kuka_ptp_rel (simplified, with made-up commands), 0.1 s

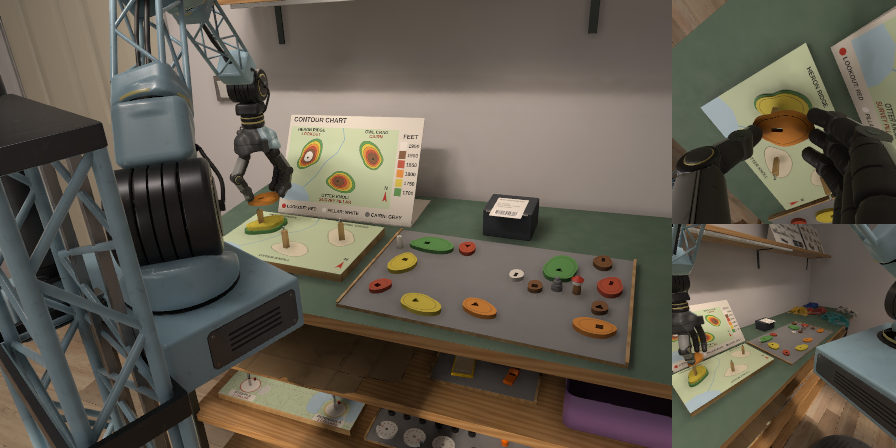R joints -59 44 -19 94 19 45 44, 554 517 138, 0 0 -100, 98 -21 0, 62, tips 0 -41 175, 30 38 178, 0 44 178, -30 38 177. Torso joints 565. Base. Camera -219 -661 661, 59 69 -42, 73 -68 -9

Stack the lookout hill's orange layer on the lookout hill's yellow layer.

PTP_REL {A1 -0.18, A2 0.02, A3 -0.02, A4 0.04, A5 0.07, A6 -0.05, A7 0.53}
GRIP(47.7)
